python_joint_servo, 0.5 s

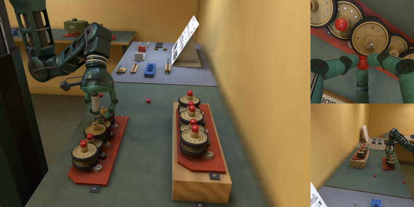R joints 17 -3 130 -38 -105 -127, 326 -143 115, 3 -1 -100, -6 100 -1, 14, tips 0 -14 152, 14 8 152, -13 7 152. Torso joints 725. Base. Camera 545 -786 500, -7 89 -46, 100 9 2
arm.servo_j([0.293, -0.060, 2.271, -0.671, -1.830, -2.222])
arm.gripper.move(0.014)
arm.move_thumb(0.000, -0.014, 0.152)
arm.move_index(0.014, 0.008, 0.152)
arm.move_middle(-0.013, 0.007, 0.152)
torso.move(0.725)
base.move(0.000, 0.000, 0.000)

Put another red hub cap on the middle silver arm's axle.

arm.servo_j([0.306, -0.129, 2.371, -0.693, -1.834, -2.214])
arm.gripper.move(0.000)
arm.move_thumb(0.000, -0.005, 0.147)
arm.move_index(0.001, 0.001, 0.145)
arm.move_middle(0.001, 0.000, 0.145)
